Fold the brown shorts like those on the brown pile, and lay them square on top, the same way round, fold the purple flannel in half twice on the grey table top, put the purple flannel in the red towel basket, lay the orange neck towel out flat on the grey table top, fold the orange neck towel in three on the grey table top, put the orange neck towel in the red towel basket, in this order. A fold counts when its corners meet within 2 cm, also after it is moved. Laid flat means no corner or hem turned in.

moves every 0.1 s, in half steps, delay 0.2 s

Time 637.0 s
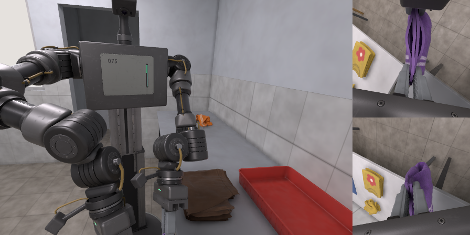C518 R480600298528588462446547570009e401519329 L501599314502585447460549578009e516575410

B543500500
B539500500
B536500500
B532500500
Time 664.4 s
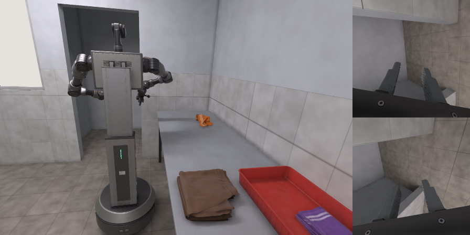C518 R400612723473577558533564431039e481534692 L338612722507557582478581445040e273565630

B557500500
B554500501
B551500501
B548500500
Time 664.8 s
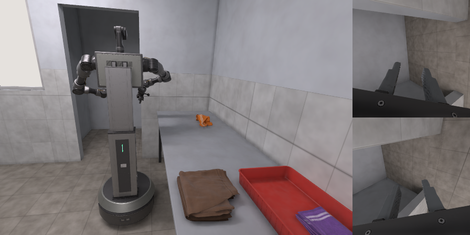C518 R396612748473577558533564431039e476534717 L334612746506557582478581445040e268565655

B544500500
B540500500
B537500500
B533500500
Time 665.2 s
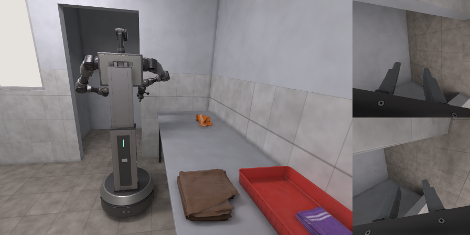C518 R392612767473577558533564431039e472533737 L330612766506557582478581445040e264565675

B528500500
B525500500
B521500500
B517500500
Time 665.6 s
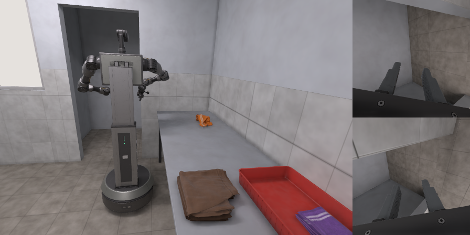C518 R390612780473577558533564431039e470534751 L328612779506557582478581445040e262565689

B513500500
B509500501
hold
B501500499
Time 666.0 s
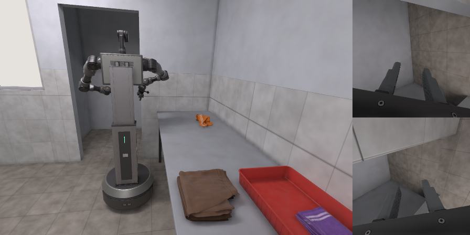C518 R389612787473577558533564431039e469534758 L327612786507557582478581445040e260565697

B501500494
B503500487
B504500479
R503502504 L503502504 B505500472
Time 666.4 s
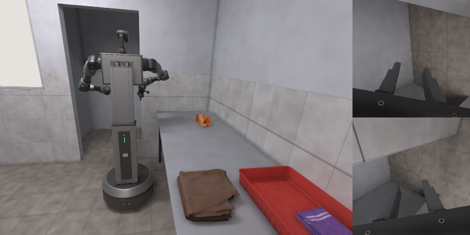C518 R390612787473577558533564431039e469534759 L328612786507557582478581446040e261565699

B506500466
L504498499 B508500459
B509500453
R502500500 B510500447
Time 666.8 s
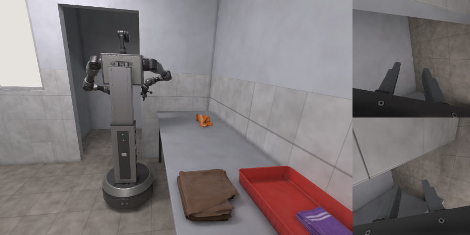C518 R402612789479577560526564428039e477533754 L340612793514557581473581447040e265565710

L502500502 B511500442
B512500436
B513500431
R502500498 L502500500 B514499427
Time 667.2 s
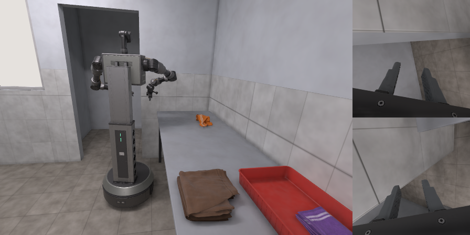C518 R424612788488577563515564425039e493533743 L364612802527557577465581452040e276565731

B514499423
L502500500 B515499420
B516499418
B516499414
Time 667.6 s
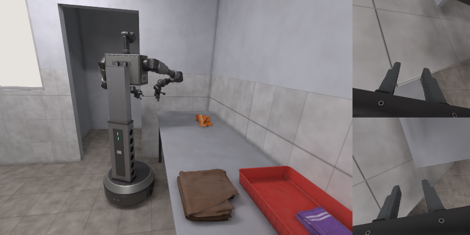C518 R454612781502577564498564423039e511534723 L398612808543557570456581461040e296565757

R502500500 B516499412
L502500498500502500500 B516499412
B517499411
B517499411
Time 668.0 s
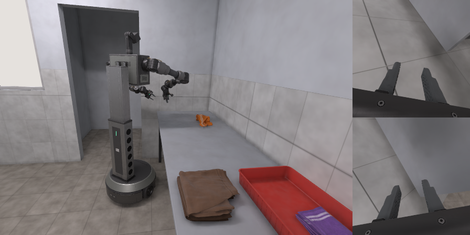C518 R485612766518577561479564426039e525534696 L438612806559557557448581473040e326565781

B517499411
B516499412
B516499415
B516499418
